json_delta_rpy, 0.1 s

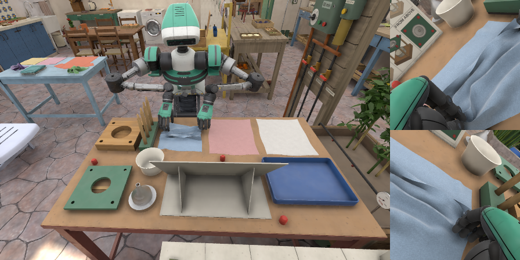R 456 -74 21, 0 3 -100, 98 -22 0, 67, tips 15 6 124, 21 87 125, 4 88 125, -13 88 122, -28 90 109. L 494 116 34, 0 -4 -100, -94 34 -1, 0, tips 14 -42 124, 22 -51 126, 5 -50 125, -13 -47 122, -27 -49 109. Base. Camera 1326 122 696, -77 -4 -63, -2 100 -3

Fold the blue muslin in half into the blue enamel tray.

{"right": {"position": {"x": -0.8, "y": 0.5, "z": -2.3}}, "left": {"grip": 0.01}}
